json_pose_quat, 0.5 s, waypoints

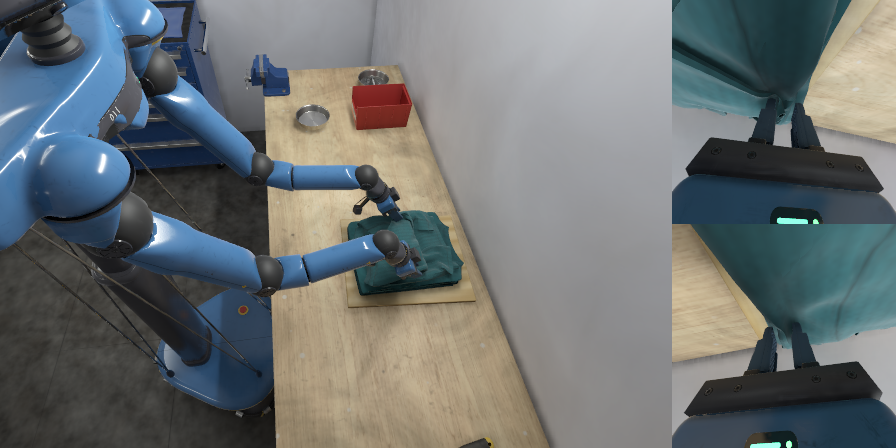R 719 -110 983, 54 6 -84, -3 100 5, 24. L 714 105 983, 54 -4 -84, -2 100 -6, 25. Base. Camera 373 -624 1991, 11 57 -81, 99 -14 3
{"right": {"position": [0.719, -0.110, 0.983], "rotation": [0.284, -0.005, 0.959, 0.028], "gripper": 0.024}, "left": {"position": [0.714, 0.105, 0.983], "rotation": [0.283, -0.018, 0.959, -0.024], "gripper": 0.025}, "base": [0.000, 0.000, 0.000]}

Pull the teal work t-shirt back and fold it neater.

{"right": {"position": [0.720, -0.115, 0.985], "rotation": [0.279, -0.005, 0.960, 0.029], "gripper": 0.030}, "left": {"position": [0.715, 0.110, 0.986], "rotation": [0.283, -0.021, 0.959, -0.021], "gripper": 0.031}}
